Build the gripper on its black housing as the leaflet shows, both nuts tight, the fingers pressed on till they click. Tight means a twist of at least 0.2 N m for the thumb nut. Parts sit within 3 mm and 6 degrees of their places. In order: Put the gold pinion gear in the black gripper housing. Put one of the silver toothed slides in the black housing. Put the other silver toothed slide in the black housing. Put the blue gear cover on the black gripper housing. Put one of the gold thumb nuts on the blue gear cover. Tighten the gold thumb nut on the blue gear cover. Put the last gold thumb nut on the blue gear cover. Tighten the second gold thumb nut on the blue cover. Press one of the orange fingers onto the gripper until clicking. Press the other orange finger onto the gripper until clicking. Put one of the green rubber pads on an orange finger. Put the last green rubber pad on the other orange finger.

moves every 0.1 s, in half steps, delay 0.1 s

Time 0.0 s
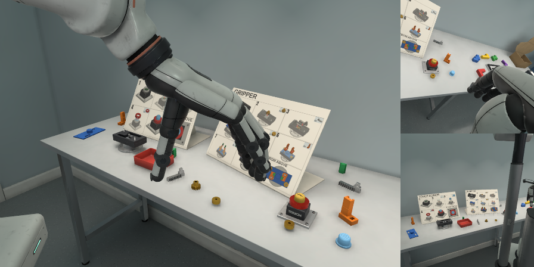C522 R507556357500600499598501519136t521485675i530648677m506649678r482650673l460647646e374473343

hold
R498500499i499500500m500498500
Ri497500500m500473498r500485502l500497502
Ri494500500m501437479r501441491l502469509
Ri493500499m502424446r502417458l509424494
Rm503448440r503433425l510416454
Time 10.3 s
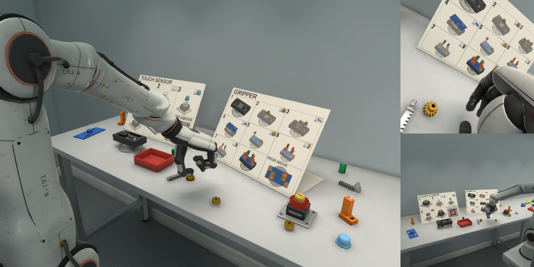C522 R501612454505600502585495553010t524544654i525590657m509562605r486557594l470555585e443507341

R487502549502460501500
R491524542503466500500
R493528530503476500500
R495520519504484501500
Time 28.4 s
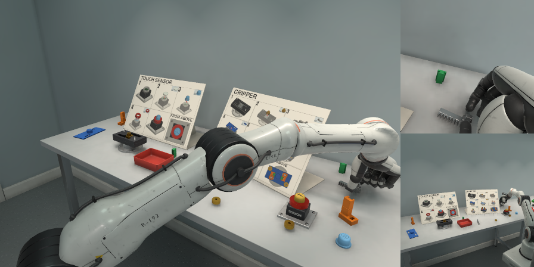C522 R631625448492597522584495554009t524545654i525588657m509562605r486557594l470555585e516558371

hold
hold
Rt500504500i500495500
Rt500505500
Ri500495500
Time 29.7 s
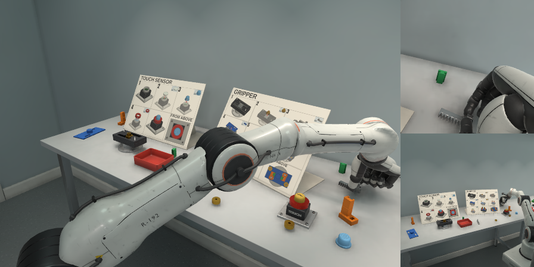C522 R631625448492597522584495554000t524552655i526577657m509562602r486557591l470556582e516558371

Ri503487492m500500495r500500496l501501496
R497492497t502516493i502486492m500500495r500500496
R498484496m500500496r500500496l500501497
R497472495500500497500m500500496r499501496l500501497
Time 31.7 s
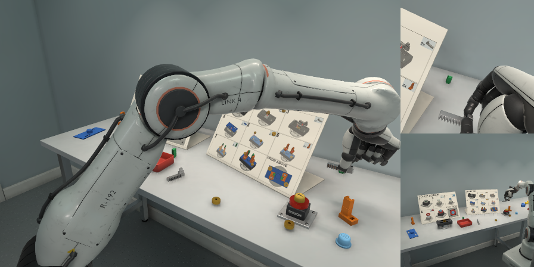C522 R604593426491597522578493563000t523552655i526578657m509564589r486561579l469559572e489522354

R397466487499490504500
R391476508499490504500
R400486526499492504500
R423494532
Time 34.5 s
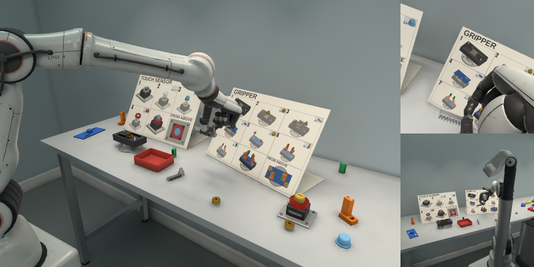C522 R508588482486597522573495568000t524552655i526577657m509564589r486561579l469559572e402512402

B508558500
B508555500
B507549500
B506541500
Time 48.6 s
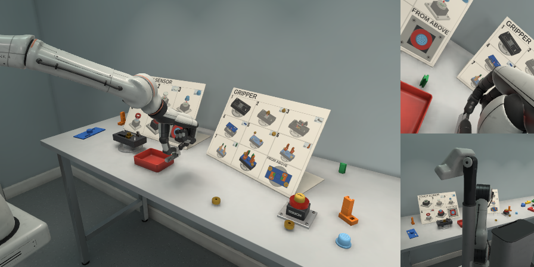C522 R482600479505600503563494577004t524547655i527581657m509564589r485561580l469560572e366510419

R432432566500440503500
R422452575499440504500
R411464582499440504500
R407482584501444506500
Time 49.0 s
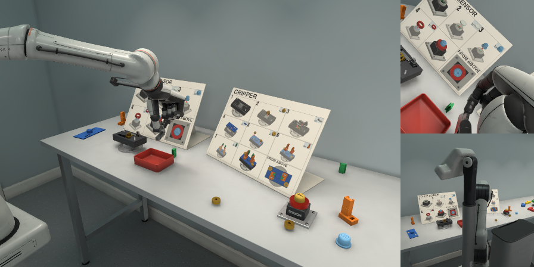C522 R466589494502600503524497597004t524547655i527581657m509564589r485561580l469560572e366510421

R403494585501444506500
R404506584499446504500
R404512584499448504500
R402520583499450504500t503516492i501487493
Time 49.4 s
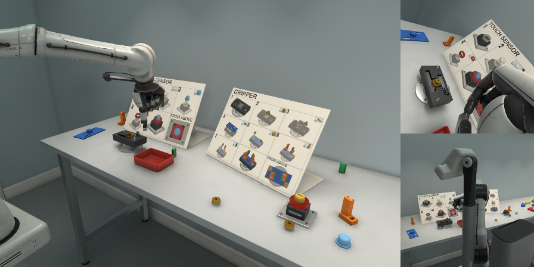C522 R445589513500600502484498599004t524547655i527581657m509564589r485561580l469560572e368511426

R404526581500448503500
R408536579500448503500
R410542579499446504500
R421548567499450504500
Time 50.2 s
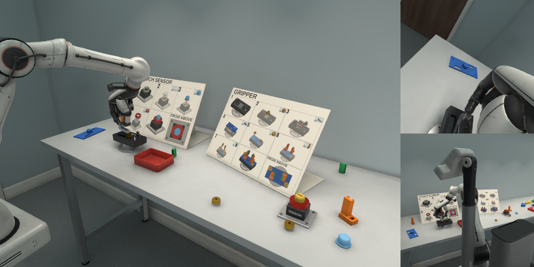C522 R416605540498600499428499569004t526547656i526581657m509564589r485561580l469560572e376519446

hold
R498498499
hold
hold
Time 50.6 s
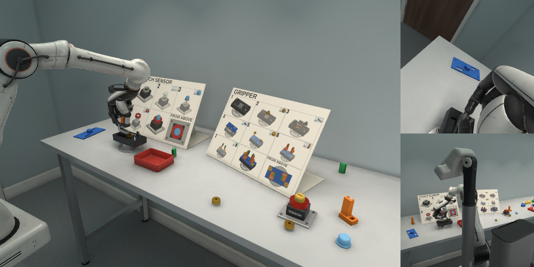C522 R415606540498600500426499568004t526547656i526581657m509564589r485561580l469560572e377520446

hold
R500498497
R501498496
hold
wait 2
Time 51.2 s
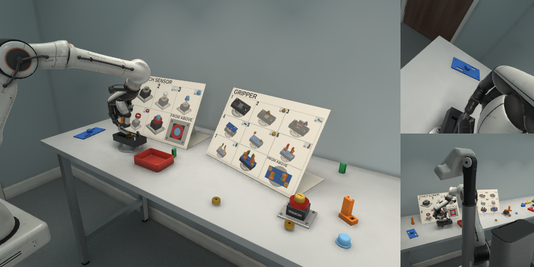C522 R415606540498600500427499568004t526547656i526581657m509564589r485561580l469560572e377519446

R498498496500498500500
R498498493497494500500
R499500492497492500500
R501502490497490500500
R501502490497490500500
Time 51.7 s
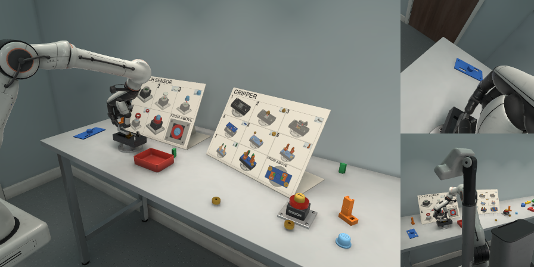C522 R415606538498600498423499564004t526547656i526581657m509564589r485561580l469560572e378520447

R501502493497492500500
R499504494497492500500
R498506496497492500500
R498506499497494500500
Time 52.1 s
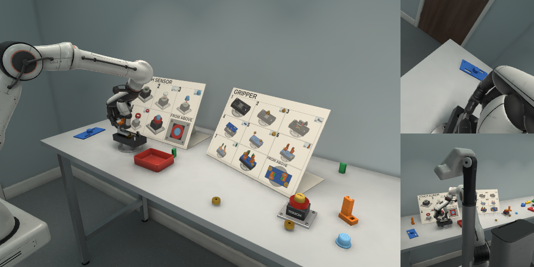C522 R415607537498600496419500558004t526547656i526581657m509564589r485561580l469560572e379522449

R498506499
R500506497
R500508497
R500508497
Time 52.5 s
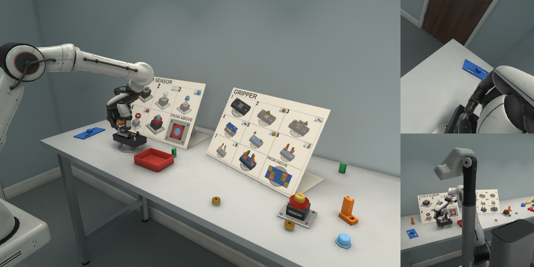C522 R415609537498600495418501558004t526547656i526581657m509564589r485561580l469560572e379522450

R498508499
R500506500
R501506498
R500508497
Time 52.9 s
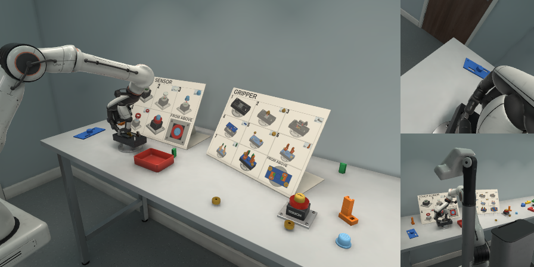C522 R415611537497600495418501557004t526547655i526581658m509564589r485561580l469560572e380523450

R500508497t501516492
R498506499
hold
hold
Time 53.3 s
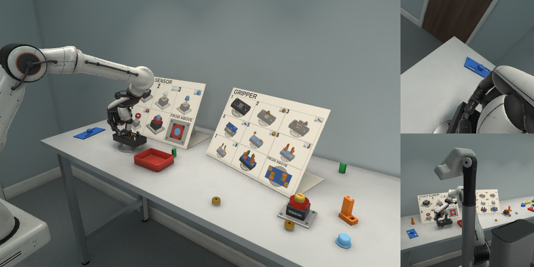C522 R415613537497600495418501558004t525547655i526581658m509564589r485561580l469560572e380523450

Rt500512494i502490495
Rt500504498i501497498
Rt500499500i500501500
Rt500498500
Rt500497500i499502500
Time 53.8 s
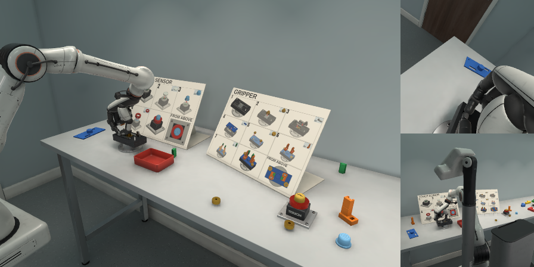C522 R415613537497600495418501558005t525547655i526582657m509564589r485561580l469560572e380523450

Rt500496500i499506500m500499503r500499502l500499502
Rt500495500i499509500m500499508r500498506l500500504
Rt499498499i499506499m500497510r500498505l501498505
Rm500499510r500498509l502497508
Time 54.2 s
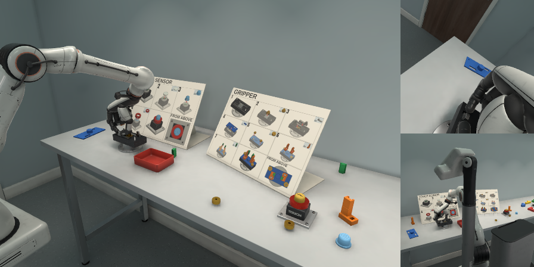C522 R415613537498600495418501558013t525542655i525589657m509562595r486559584l468559575e380523450

Rm500500508l501497506
Rt500501500r500499506l501498504
R500490497l500500502
R500482497m499500501r500500502l501500502
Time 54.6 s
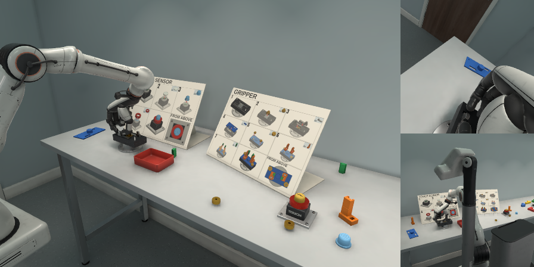C522 R415613537498600495418501558012t524542654i525591657m509561604r486557592l470555583e380523450

R498474499
R501470498m500500501
R510466498
R514468496
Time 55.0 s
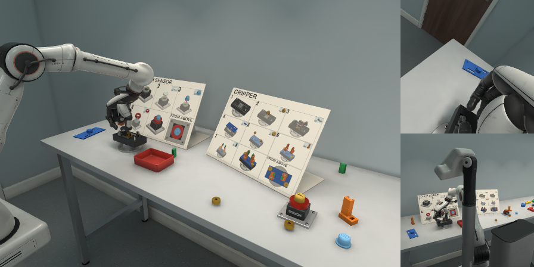C522 R415607537498600495418501558012t524543654i525591657m509561605r486557594l470556584e379522449

R511480496
hold
hold
hold
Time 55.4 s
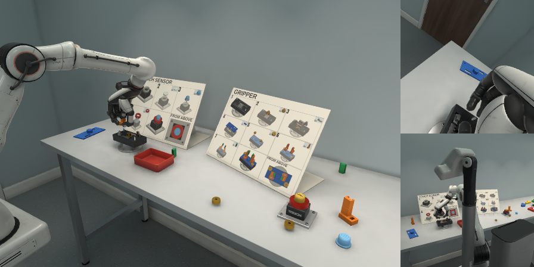C522 R417604537498600495418501558012t524543654i524591657m509561605r486557594l470556584e380522449

R480482515500502500500t500497500i500503500
R457466532502504501500t499494500i499506500
R431460552503504500500
R416466566504504501500
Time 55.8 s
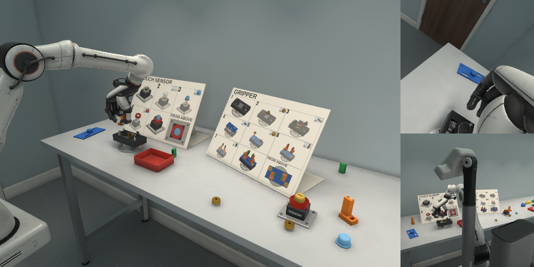C522 R411599542497600496419500559018t524539654i524595657m509561605r486557594l470556584e376521450

R406480575504506501500
R405498577504506501500
R403516575507506501500
R404532574509506502500
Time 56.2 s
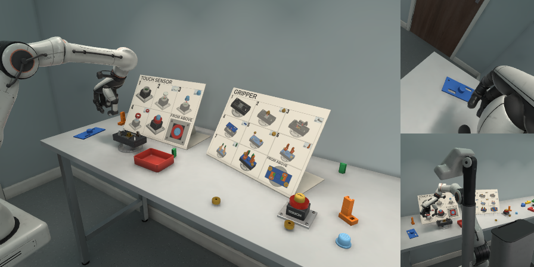C522 R391597559497600497422499562021t523537654i524597657m509561605r486557594l470556584e370522456

R411546569509506502500
R419560565509506502500
R430564556507506501500
R446558543
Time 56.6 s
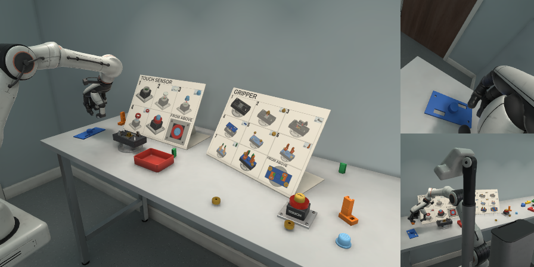C522 R373608574496600501424497565021t523537654i524597657m509561605r486557594l470556584e366525463

R463544529507504501500
R477532518
R491516508
hold
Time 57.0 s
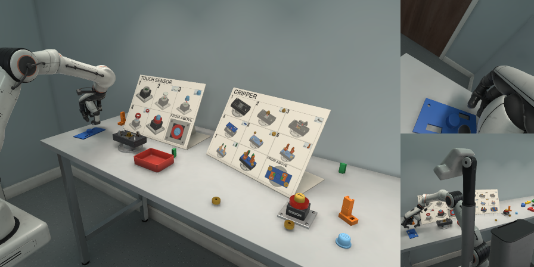C522 R365617581496600503426495567021t523537654i524597657m509561605r486557594l470556584e364527466

hold
hold
R500498497500500500500
R500500497
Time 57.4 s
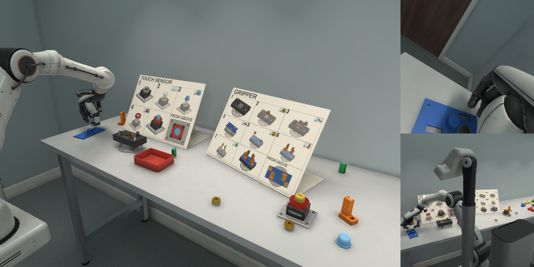C522 R365618581496600503426495567021t523537654i524597657m509561605r486557594l470556584e364527466

R495512491
R492526485
R492532488
R497530495
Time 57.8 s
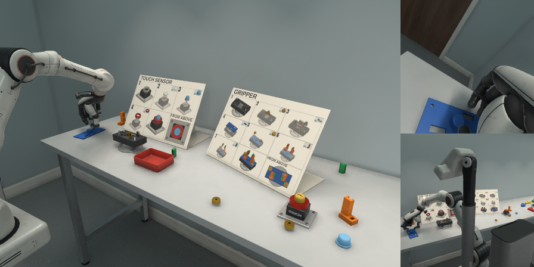C522 R364622579496600503426495567021t523537654i524597657m509561605r486557594l470556584e364526465

R500526497
R501518498
R501510498
hold
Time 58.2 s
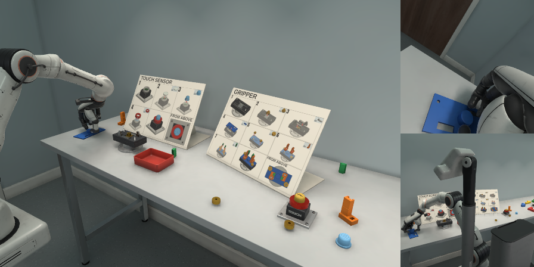C522 R363627579496600503426495567021t523537654i524597657m509561605r486557594l470556584e364528467

hold
hold
Rt501509500i501495500
hold
Rt501506500i501495500
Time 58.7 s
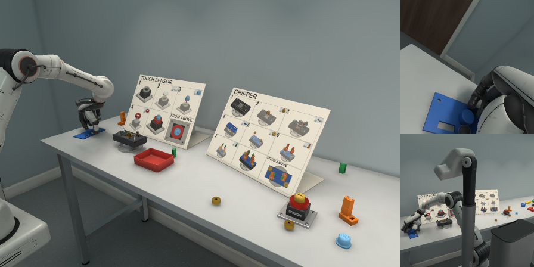C522 R363627579496600503426495567015t524542655i524594657m509561605r486557594l470556584e364528467

Rt500496500i500495500
Ri500499500
Rt500499499i500497498m500500498r500500499l500500499
Rt500508498i501492497m500500495r500500496l500500496
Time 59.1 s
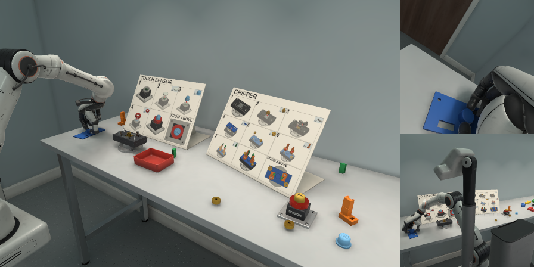C522 R363627579496600503426495567014t524540655i525590657m509561605r486557594l470556584e364528467

Rt501510497i502491496r500500496l501501496
Rm500500495r500500496l501501496
Rt501508497i501492497m500500495r500500496l501501497
Rr500501496l501501497
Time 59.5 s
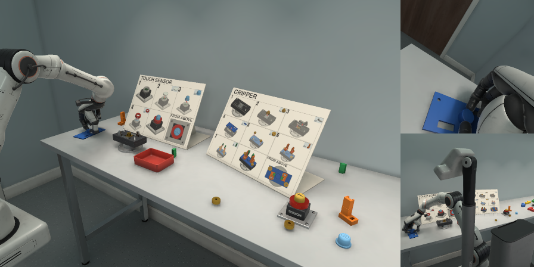C522 R363627579496600503426495567010t524544654i526587655m509561599r486557589l470557579e364528467

Rm500500496r500501496l500501497
R501492496m500500496r500501496l500501497
R501486496
R500472497m500501496r500501496l500501497
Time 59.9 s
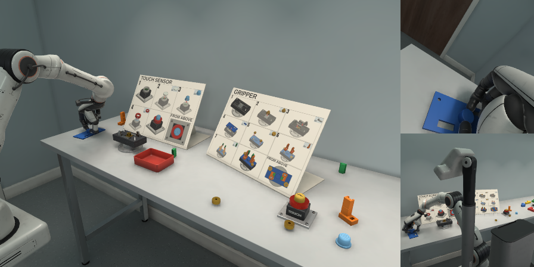C522 R364627579496600503426495567010t524544654i525588656m509562593r486558584l470558575e364527466

R501454498
R501456498
R500476497m500502499r499502499l500501499
hold
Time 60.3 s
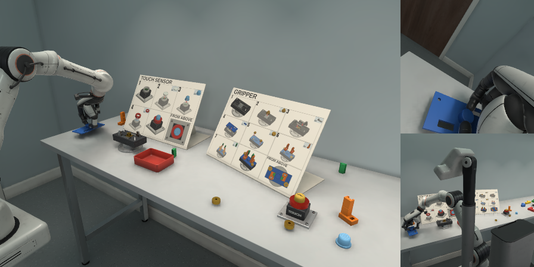C522 R364619579496600504426495567010t524544654i525588656m509563590r486559580l469559573e363526464

hold
hold
R515478489500514500500
R531456476500530500500
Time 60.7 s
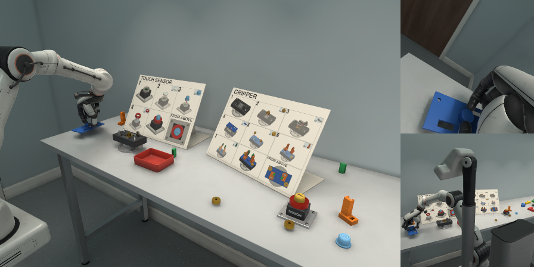C522 R364618578496600503429495570011t524544654i525588656m509564589r485560580l469560572e363524463

R549436463502544501500
R563432453502554501500
R575434448500560500500
R579442443498562499500
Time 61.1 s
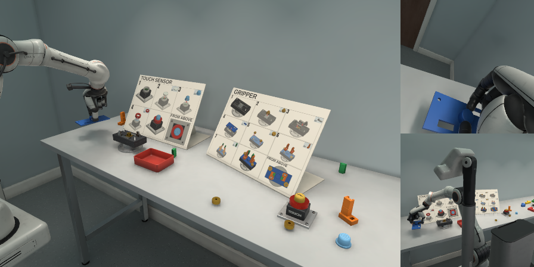C522 R377604569497600505460494592011t524544654i525588656m509564589r485560580l469560572e360514445

R587452440498560499500
R592460436498560499500
R596472432500560497500
R597480430500560497500
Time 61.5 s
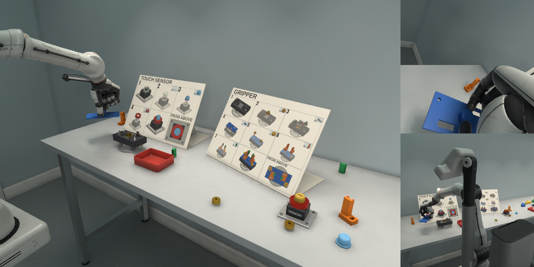C522 R397596556499600507506493600011t524544654i525588656m509564589r485560580l469560572e355509429

R599492432497558497500
R600502433497560497500
R595514436498558496500
R584522443498554496500
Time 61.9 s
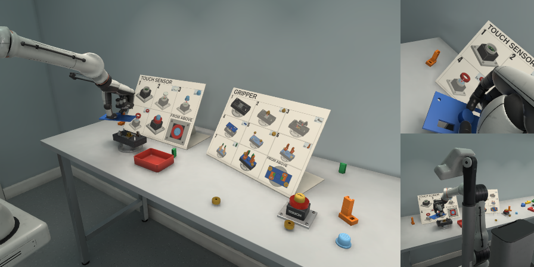C522 R418596541501600507548493587011t524544654i525588656m509564589r485560580l469560572e352508421

R572526451495550496500
R556528461495542496500
R539526472497532495500
R524518484497520495500
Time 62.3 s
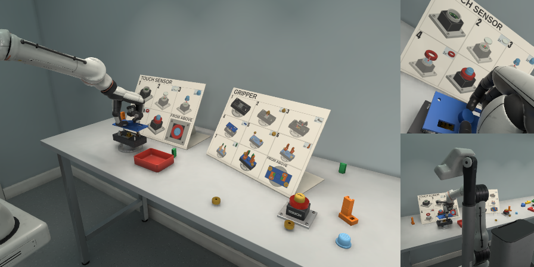C522 R431602533503600506573493568011t524544654i525588656m509564589r485560580l469560572e352508421

R512508492497510497500
hold
R501500498
hold
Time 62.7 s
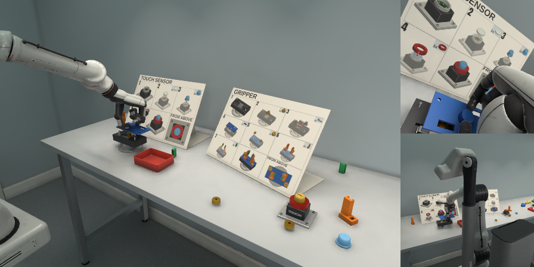C522 R432603532504600505576494564011t524544654i525588656m509564589r485560580l469560572e352508422

R498500499498500499500
hold
hold
R496498502
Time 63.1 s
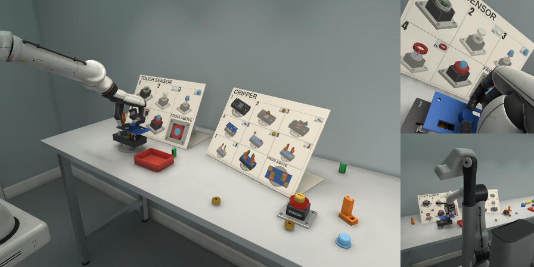C522 R432603532505600504576494564011t524544654i525588656m509564589r485560580l469560572e352508422

R492498504
R490500502
R490500502
R492498504498500499500
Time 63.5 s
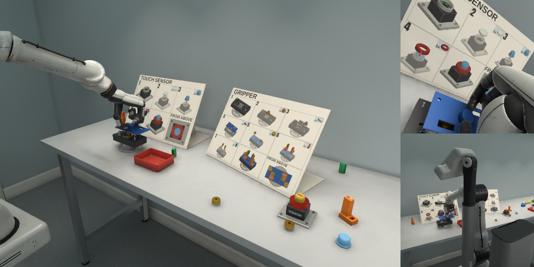C522 R430604533505600504576494564011t524544654i525588656m509564589r485560580l469560572e352508422

R492498504
R490500502
R490500502
R489500504
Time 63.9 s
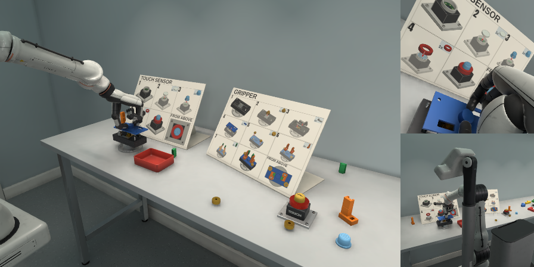C522 R428604534506600503576494564011t524544654i525588656m509564589r485560580l469560572e352508422

R491500505
R492502504
R493502502
R494504501
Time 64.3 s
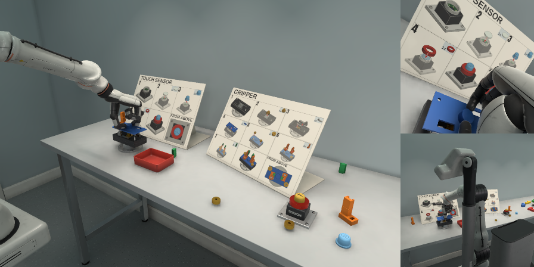C522 R427605535506600503576494564011t524544654i525588656m509564589r485560580l469560572e352508423

R496506499
R498508499
R498508499
R500508500
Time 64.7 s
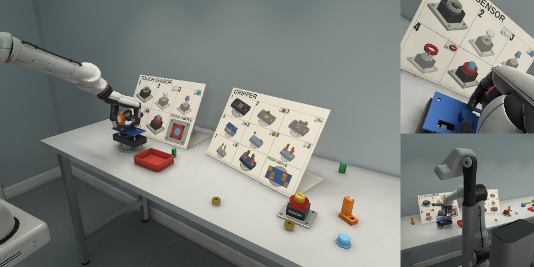C522 R426607535505600503576494564011t524544654i525588656m509564589r485560580l469560572e352508423

R501508498
R500508497
R500506497
R498506499
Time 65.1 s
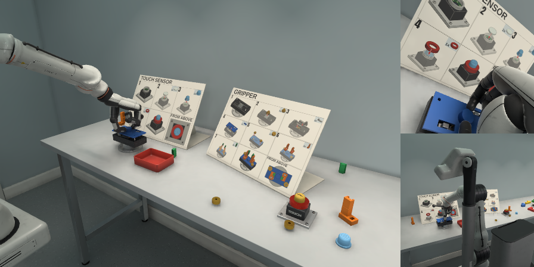C522 R426609535505600503576494564011t524544654i525588656m509564589r485560580l469560572e353508424

R501508498
R501508498
R500508497
R500508497
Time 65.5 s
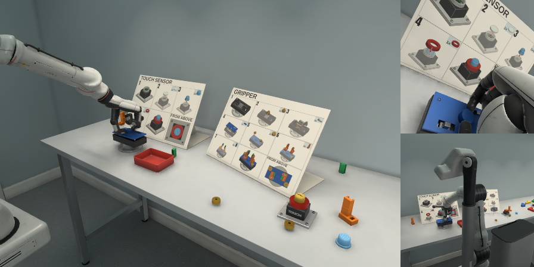C522 R426610535505600504576494564011t525544654i525587656m509564589r485560580l469560572e353508424

R500510497
R500512497498500499500
R500514497
R501498498500500500500
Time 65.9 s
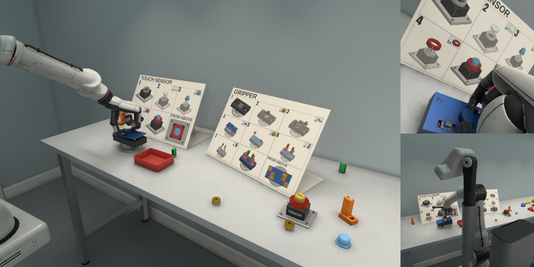C522 R426611535506600504576493564011t525543653i525587655m509564589r485560580l469560572e353508425

hold
hold
hold
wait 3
R498502496499502502500
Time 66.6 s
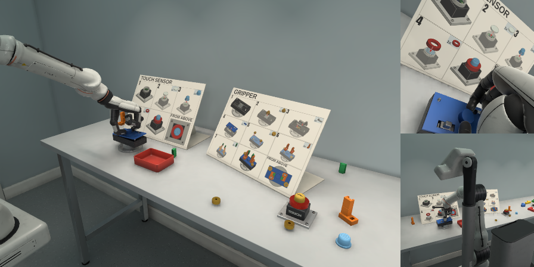C522 R426611535506600504576493564011t525543654i525587655m509564589r485560580l469560572e353508424

R498502493499502504500
hold
R500500497
R500500500
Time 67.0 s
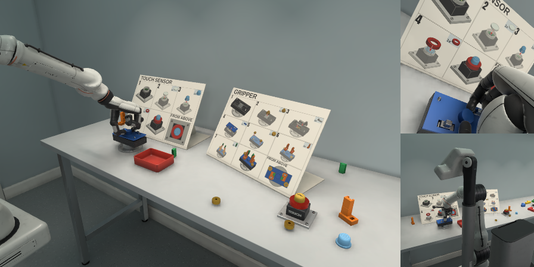C522 R426611535505600503577494564011t525544654i525587656m509564589r485560580l469560572e353508425

R503500503
R503500503
hold
R500500497500500500500
